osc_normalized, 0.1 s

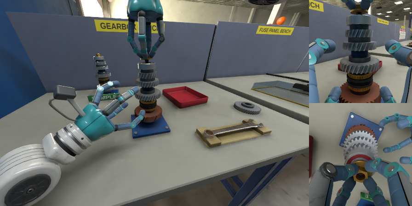R 453 -164 248, 0 0 -100, 57 82 -1, 14, tips 0 -12 122, 17 0 124, 0 14 122, -19 0 124. L 418 -92 137, 41 -88 25, -72 -14 68, 90, tips 0 52 123, 51 0 123, 0 -51 123, -51 0 123. Base. Camera 158 -41 258, 79 -40 -46, -45 -89 0

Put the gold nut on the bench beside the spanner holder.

[0.000, 0.000, 0.013, 0.005, -0.001, -0.010, 1.00, 0.000, 0.000, 0.000, 0.000, 0.000, 0.000, 0.000, 0.000, 0.000, 0.000, 0.000, 0.000, 0.000, 0.000, 0.000, 0.000, 0.000, 0.000, -0.43, 0.000, 0.000, 0.000, 0.000, 0.000, 0.000, 0.000, 0.000, 0.000, 0.000, 0.000, 0.000, 0.000, 0.000, 0.000]
